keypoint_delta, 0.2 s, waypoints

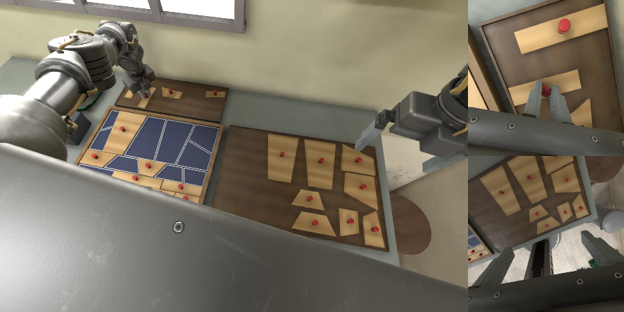R 296 342 180, 0 100 0, 93 1 -37, 110. L -375 672 642, -16 98 14, 66 0 75, 15. Base. Camera 704, 0 89 46, 100 0 0

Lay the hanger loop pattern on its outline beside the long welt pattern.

R500500500 L500500500496500496504500505 B500500500
